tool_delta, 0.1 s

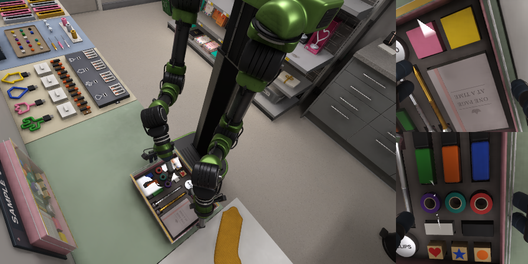R -22 807 384, -2 98 -21, -63 15 76, 100, tips 0 -59 145, 12 58 147, -12 58 147. L 124 806 230, -4 99 16, 22 16 -96, 100, tips 0 59 145, 12 -58 147, -12 -58 146. Base. Camera 1730, 13 80 58, 99 -16 0

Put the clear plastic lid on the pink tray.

R500500502500498500499t500500501i500499500m500499500 L500500502501500499499t500499500i500500500m500500500 B500500500
